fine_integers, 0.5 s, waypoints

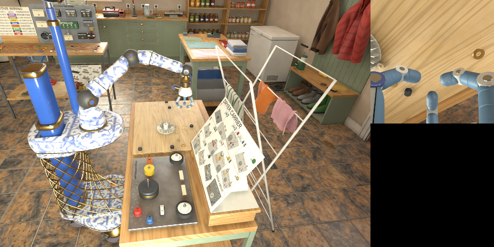R 625 90 92, -1 0 -100, 93 36 -1, 31, tips 0 -28 134, 18 11 131, -19 11 131. Base. Camera 377 -1195 837, 16 81 -56, 98 -17 4
62488,9017,9160,-17751,-25862,141,3100,0,-2758,13365,1841,1087,13129,-1866,1076,13145,0,0,0

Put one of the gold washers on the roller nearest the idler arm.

68172,19477,5896,-17172,-26293,-20,3213,0,-2373,13274,2093,1155,13253,-2094,1145,13236,-2,1,0
